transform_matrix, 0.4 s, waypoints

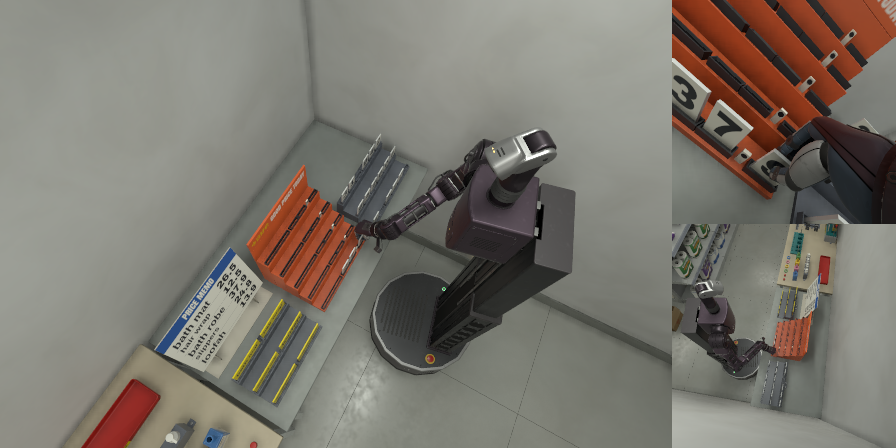R 388 -85 64, 7 -3 -100, 98 -20 7, 2, tips 13 29 105, 21 43 106, 5 44 106, -9 35 47, -18 36 43. Base. Camera 278 558 1483, 14 -42 -90, -95 -30 -1
matrix: 0.202 0.977 0.065 0.388 0.979 -0.200 -0.033 -0.085 -0.020 0.070 -0.997 0.064; gripper: 0.002; thumb: 0.013 0.029 0.105; index: 0.021 0.043 0.106; middle: 0.005 0.044 0.106; ring: -0.009 0.035 0.047; little: -0.018 0.036 0.043
base: 0.000 0.000 0.000

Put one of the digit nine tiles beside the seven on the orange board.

matrix: 0.202 0.977 0.065 0.388 0.979 -0.200 -0.033 -0.085 -0.020 0.070 -0.997 0.093; gripper: 0.028; thumb: 0.013 0.019 0.105; index: 0.020 0.058 0.106; middle: 0.005 0.059 0.106; ring: -0.009 0.034 0.051; little: -0.018 0.034 0.046
